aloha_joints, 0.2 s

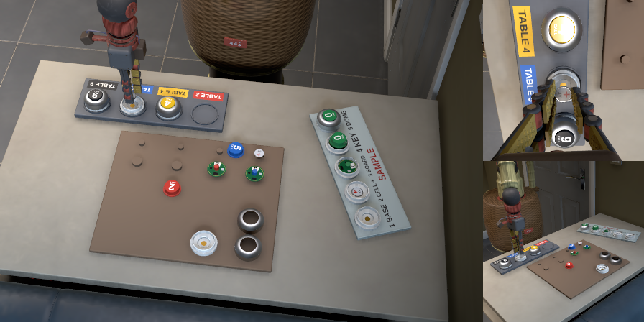R joints 25 13 41 98 0 28 -120, 475 -203 73, -1 0 -100, 100 8 -1, 22. Torso joints 252. Base. Camera 1612 243 1426, -59 -9 -80, -18 98 2
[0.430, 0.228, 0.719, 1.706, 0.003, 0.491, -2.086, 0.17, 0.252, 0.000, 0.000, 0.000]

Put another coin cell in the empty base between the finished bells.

[0.430, 0.241, 0.727, 1.701, 0.003, 0.474, -2.087, 0.12, 0.252, 0.000, 0.000, 0.000]
